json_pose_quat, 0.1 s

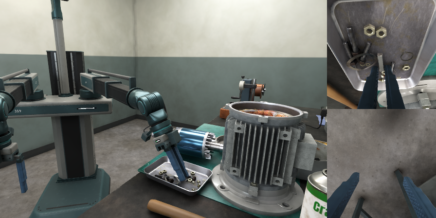R 788 14 791, 0 0 -100, 0 100 0, 80. L 867 525 823, 36 36 -86, -71 71 0, 11. Camera 1383 346 1164, -95 21 -24, 22 98 1
{"right": {"position": [0.788, 0.014, 0.791], "rotation": [0.001, 0.000, -1.000, 0.000], "gripper": 0.080}, "left": {"position": [0.867, 0.525, 0.823], "rotation": [0.242, -0.368, 0.892, 0.100], "gripper": 0.011}}

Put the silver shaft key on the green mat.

{"right": {"position": [0.788, 0.015, 0.790]}, "left": {"position": [0.867, 0.525, 0.822], "rotation": [0.240, -0.368, 0.893, 0.098]}}
